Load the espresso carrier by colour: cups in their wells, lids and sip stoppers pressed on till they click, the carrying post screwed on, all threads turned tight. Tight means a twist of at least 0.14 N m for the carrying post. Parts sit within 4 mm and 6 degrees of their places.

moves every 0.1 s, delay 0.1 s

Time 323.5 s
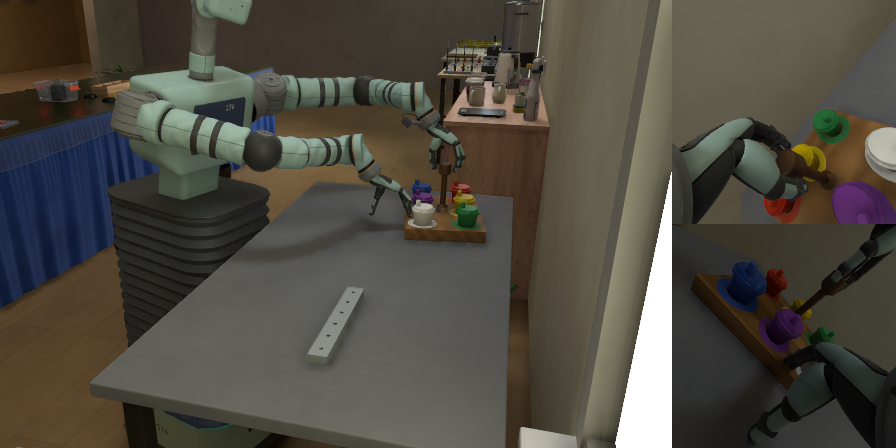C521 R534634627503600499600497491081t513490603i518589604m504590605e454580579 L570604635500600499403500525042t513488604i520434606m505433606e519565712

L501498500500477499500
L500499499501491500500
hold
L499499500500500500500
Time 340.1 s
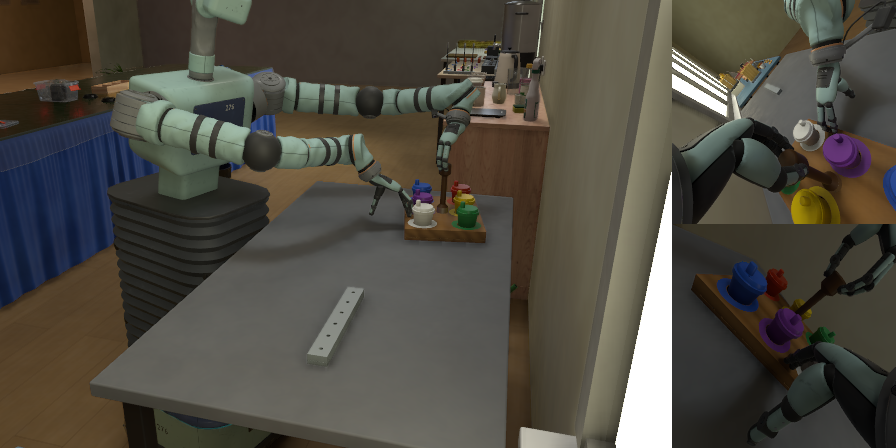C521 R534634627503600499600497491081t513490603i518589604m503590605e454580579 L570604635499600498541502591021t522477604i520443605m505443605e522571693

L501499499500514500500
Rm499497501 L502499500500515500500
R499505499m499496502 L502499500501514500500
Rm499494502 L500499499501513500500
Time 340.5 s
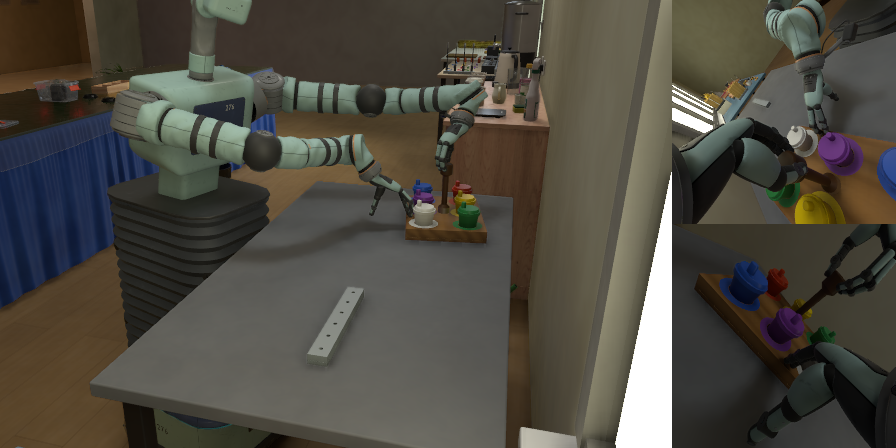C521 R534634627503600499600497491081t513490603i518589604m503594604e454580580 L571604636498600498560502580018t522474603i520445604m506442605e522566680

R499505498m500492502 L499498499501510499500
R499506498m500490502 L498498499501506499500e495488476
Rm500488503 Lt485478489i499507497m499516493
Rm500487503
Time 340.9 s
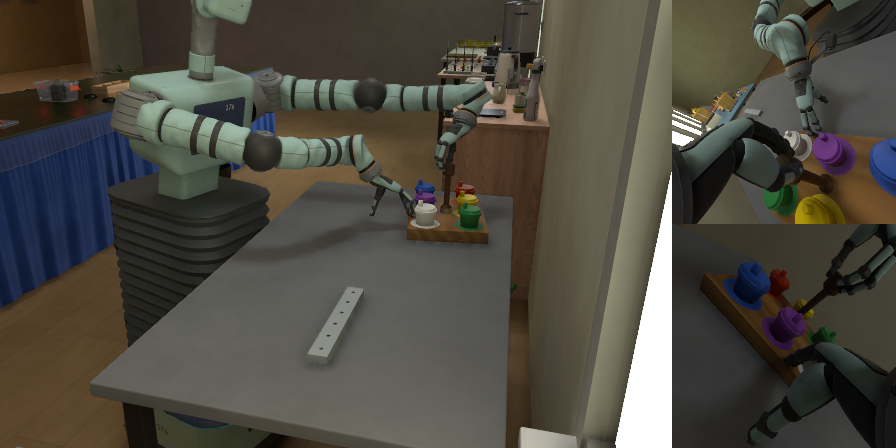C521 R534634627503600499600497491081t513490603i518590604m503596604e454580580 L571604636499600499567502574014t518472603i520450603m507441605e520562671

R497506499m500485503 Li500503499m498517493
Rm501484503 Lt489481490i500501500
Rm502482504 L498499499500500500500
Rm502480504 Lt490482491i499503499m498516494
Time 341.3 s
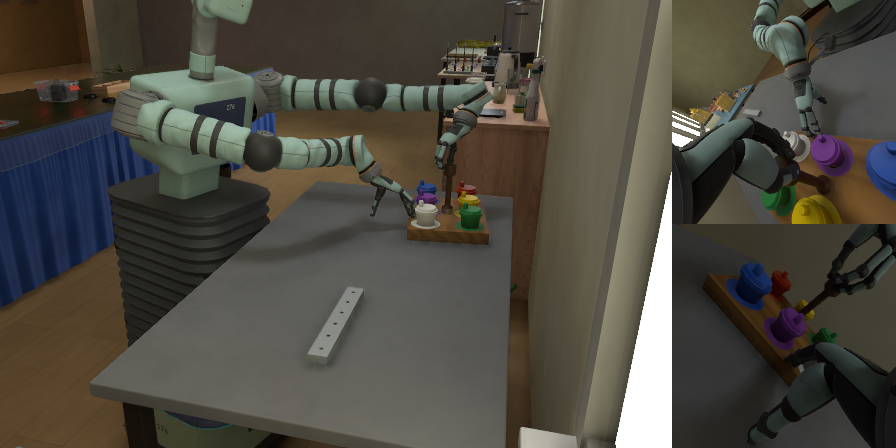C521 R534634627503600499599497491081t513490603i518590604m502597603e454580579 L571604636499600499568502574011t514471602i520453602m507441605e520562670

Ri500498501m502479504
Rm502479503 Lt492483492
Rm502478503 Lt495489496i499500500m499511496
Rm502478503 Lt499498499i500499500m500503499
